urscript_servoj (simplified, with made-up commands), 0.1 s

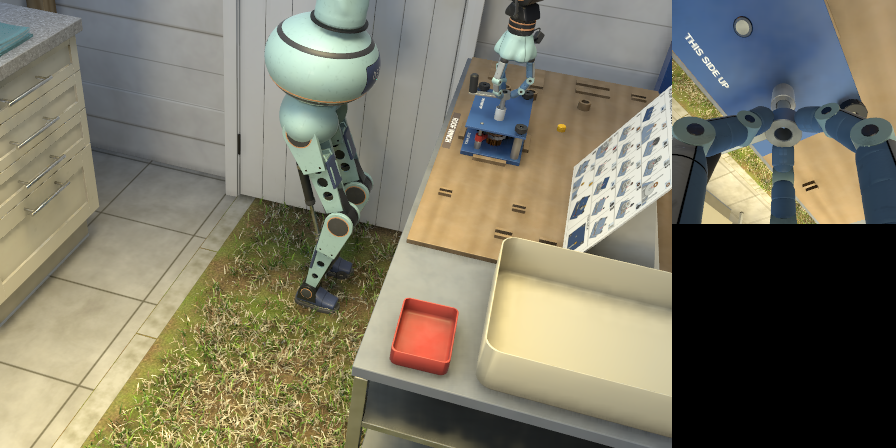R joints 31 33 89 3 54 27, 466 -286 1005, 0 0 -100, 50 -87 0, 20, tips 0 -17 146, 15 9 145, -18 9 146. Torso joints 310. Base. Camera 460 -1946 1755, -18 79 -59, 96 27 8
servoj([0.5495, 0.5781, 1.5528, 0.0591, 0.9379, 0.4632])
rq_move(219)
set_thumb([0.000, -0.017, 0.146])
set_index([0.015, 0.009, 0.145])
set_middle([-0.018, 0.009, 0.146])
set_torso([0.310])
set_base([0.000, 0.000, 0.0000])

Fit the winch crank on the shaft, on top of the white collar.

servoj([0.5485, 0.5850, 1.5558, 0.0586, 0.9291, 0.4642])
rq_move(246)
set_thumb([-0.001, 0.000, 0.137])
set_index([-0.004, -0.002, 0.134])
set_middle([0.008, -0.004, 0.129])
